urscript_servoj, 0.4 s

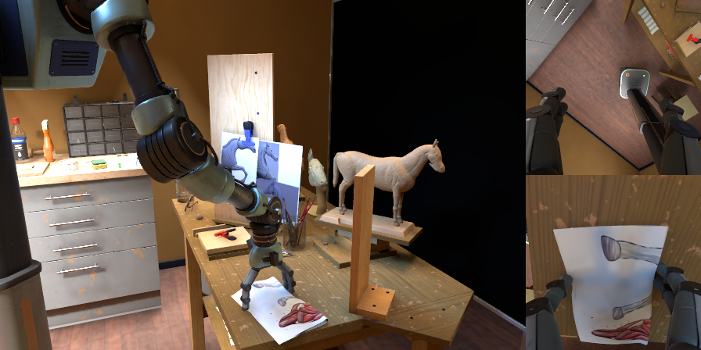R joints -19 30 75 32 -56 23, 273 -458 798, 4 -3 -100, 86 -51 5, 116, tips 0 -67 145, 12 66 146, -12 65 147. L joints 14 125 137 -55 76 -51, 314 327 1377, 0 0 -100, 0 -100 0, 126, tips 0 75 145, 12 -74 147, -12 -74 147. Torso joints 939. Camera -561 -846 1353, 87 42 -25, 43 -90 -1
servoj([-0.3256, 0.5244, 1.3174, 0.5648, -0.9808, 0.4004]) # right
rq_move(21) # right
set_thumb([0.000, -0.067, 0.145]) # right
set_index([0.012, 0.066, 0.146]) # right
set_middle([-0.012, 0.065, 0.147]) # right
servoj([0.2413, 2.1831, 2.3995, -0.9625, 1.3194, -0.8983]) # left
rq_move(0) # left
set_thumb([0.000, 0.075, 0.145]) # left
set_index([0.012, -0.074, 0.147]) # left
set_middle([-0.012, -0.074, 0.147]) # left
set_torso([0.939])

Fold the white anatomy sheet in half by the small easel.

servoj([-0.3227, 0.5218, 1.3092, 0.5603, -0.9679, 0.3990]) # right
rq_move(8) # right
set_thumb([0.000, -0.071, 0.145]) # right
set_index([0.012, 0.068, 0.146]) # right
set_middle([-0.012, 0.068, 0.147]) # right
servoj([0.2403, 2.1876, 2.3994, -0.9596, 1.3162, -0.9002]) # left
